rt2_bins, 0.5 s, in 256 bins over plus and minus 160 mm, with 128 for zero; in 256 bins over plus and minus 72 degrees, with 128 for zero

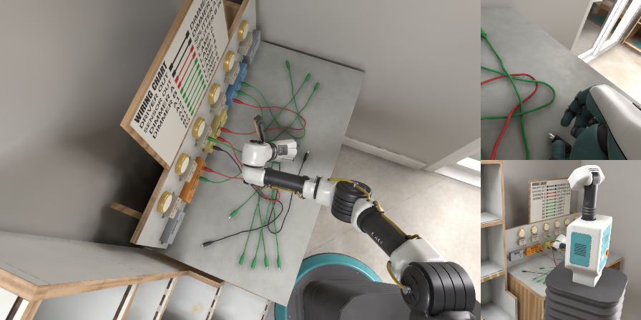R 251 -642 794, 2 -33 -94, -100 -4 0, 10, tips 17 29 106, 17 65 108, 6 43 74, -10 40 66, -21 39 60. Base. Camera 339 -236 1985, 5 -29 -96, -100 1 -6

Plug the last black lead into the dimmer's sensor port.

0 129 128 116 129 128 127 229 128 128 128 128 128 128 128 128 128 128 128 128 128 128 128 128 128 128
